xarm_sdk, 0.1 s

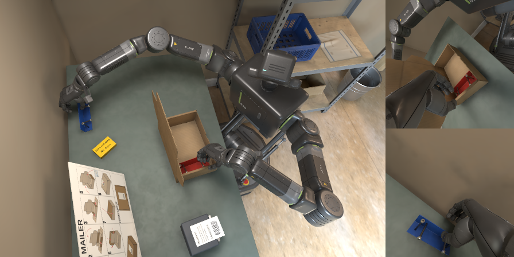R 700 -506 891, 0 0 -100, 91 -41 0, 36, tips 15 21 124, 21 72 126, 4 72 125, -13 73 122, -28 75 109. L 437 69 965, 36 -1 -93, 34 93 12, 18, tips 15 -30 124, 21 -63 125, 4 -63 126, -12 -64 122, -27 -66 109. Base. Camera 795 246 1960, -36 -30 -88, -75 65 9
right.set_servo_cartesian([700.2, -506.1, 890.7, -179.8, -0.2, 65.7])
right.set_gripper_position(315)
right.move_thumb(15.0, 21.4, 124.1)
right.move_index(21.0, 71.6, 125.6)
right.move_middle(4.2, 72.3, 125.0)
right.move_ring(-12.6, 72.6, 121.5)
right.move_little(-27.7, 74.9, 109.4)
left.set_servo_cartesian([437.4, 69.1, 965.4, 172.7, 19.7, 157.5])
left.set_gripper_position(162)
left.move_thumb(14.9, -30.0, 124.1)
left.move_index(20.9, -63.3, 125.5)
left.move_middle(4.3, -63.3, 125.5)
left.move_ring(-12.0, -64.2, 121.9)
left.move_little(-27.3, -65.8, 109.2)
base.move(0.0, 0.0, 0.0)

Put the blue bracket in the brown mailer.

right.set_servo_cartesian([703.1, -507.2, 866.9, -177.9, 0.1, 65.1])
right.set_gripper_position(236)
right.move_thumb(15.0, 25.3, 124.1)
right.move_index(21.0, 65.8, 125.6)
right.move_middle(4.2, 68.5, 125.0)
right.move_ring(-12.6, 67.8, 121.5)
right.move_little(-27.7, 70.1, 109.4)
left.set_servo_cartesian([437.8, 68.9, 964.9, 172.7, 19.7, 157.5])
left.move_thumb(15.0, -30.8, 124.1)
left.move_index(21.1, -63.3, 126.2)
left.move_ring(-12.0, -64.3, 121.9)
